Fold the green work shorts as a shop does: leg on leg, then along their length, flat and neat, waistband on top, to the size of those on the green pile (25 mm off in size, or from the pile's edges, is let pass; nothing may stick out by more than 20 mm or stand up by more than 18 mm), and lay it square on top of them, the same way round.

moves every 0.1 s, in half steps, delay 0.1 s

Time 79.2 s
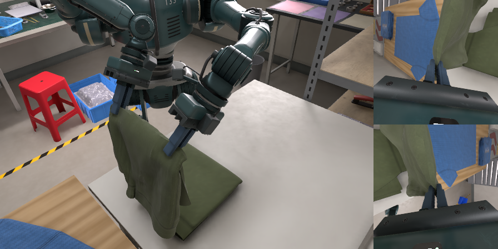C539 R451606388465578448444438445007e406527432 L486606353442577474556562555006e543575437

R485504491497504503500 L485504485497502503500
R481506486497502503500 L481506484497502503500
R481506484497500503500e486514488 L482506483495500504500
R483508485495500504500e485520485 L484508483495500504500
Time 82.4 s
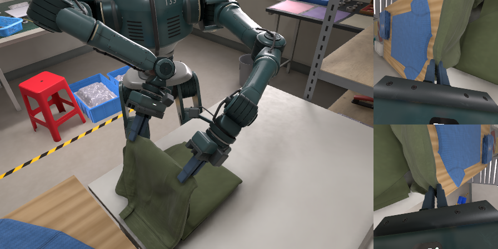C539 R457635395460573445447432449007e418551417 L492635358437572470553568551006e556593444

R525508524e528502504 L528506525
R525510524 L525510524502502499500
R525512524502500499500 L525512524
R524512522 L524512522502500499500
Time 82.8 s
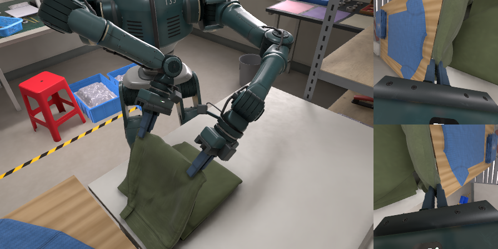C539 R462637400461575446446434448007e424552418 L498637364438573471554566552006e563593448

R523514523501500497500 L524514522501500497500
R523516525 L523516523
R523518523 L523518523
R522518521 L524518522502500499500
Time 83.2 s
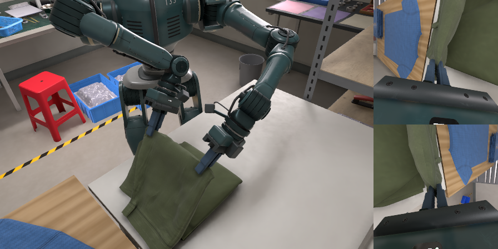C539 R467640405462575446445435447007e429555418 L503640368439574472555565552006e568594452

R522518521502502499500 L523518523
R522518521 L522518521
R519518520 L520520518
R514512512 L511512511
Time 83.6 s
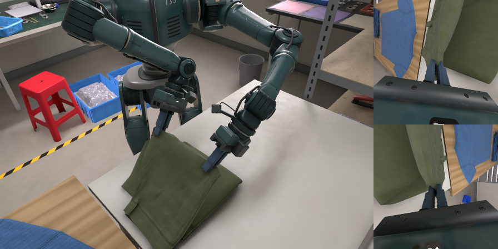C539 R472644410462576447445436447007e435559419 L507644373439575473555564553006e572596456

L504502505
hold
hold
hold
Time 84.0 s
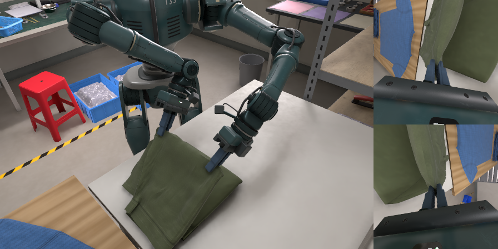C539 R474646411462576447445436447007e437560419 L509646375439575473555564553006e574596457

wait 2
R508508508500498500500 L508508508
R515518515 L518518517
R519524520 L521524519
R518524518 L520524518
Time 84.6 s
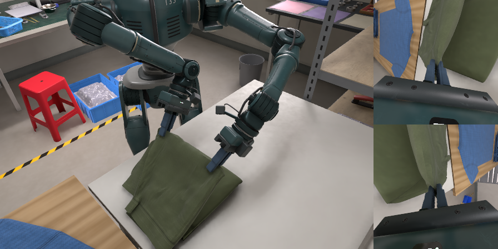C539 R475648413463576447445436446007e439562420 L510648376439575473555564553006e575597459

R518524517e519530503 L518522517
R518522517e512540497 L518524517e512504514
R516522517e513538501 L518524517
R515522515 L515522515
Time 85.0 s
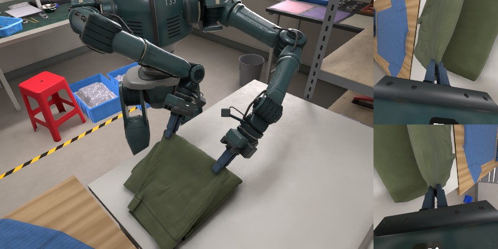C539 R479653416462576447445436447007e443569421 L514653380439575473555564553006e578599463

R515524515 L515522515
R514522514e512532504 L514520514
R514522514e510538502 L514522514
R512522514e507536501 L514522512
